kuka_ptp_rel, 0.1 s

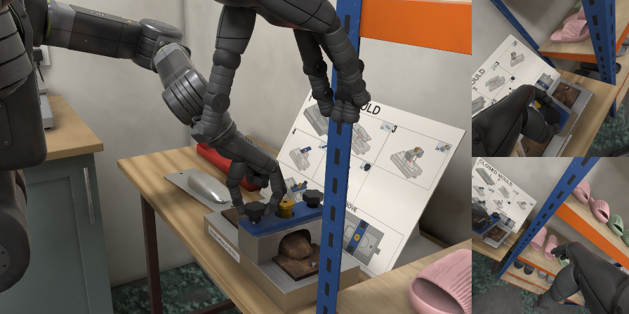R joints 102 109 -62 137 -82 87 -150, 251 -391 407, 0 0 -100, 100 0 0, 96, tips 15 -12 123, 21 106 124, 4 106 125, -13 107 122, -28 104 102. L joints 74 13 -99 110 35 -78 85, 386 -74 135, -1 0 -100, -94 34 0, 29, tips 14 -25 124, 23 -68 125, 6 -69 125, -9 -41 57, -21 -40 52. Torso joints 378. Base. Camera 63 -744 524, 37 85 -37, 92 -40 -1

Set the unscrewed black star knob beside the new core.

R: PTP_REL {A1 -0.03, A2 0.06, A3 -0.09, A4 0.07, A5 -0.06, A6 -0.11, A7 0.00}
L: PTP_REL {A1 -0.78, A2 -3.61, A3 0.74, A4 -2.98, A5 1.10, A6 -7.65, A7 8.34}
L: GRIP(13.9)
L: SET_ring({ring_x -0.9, ring_y -0.7, ring_z -0.4})
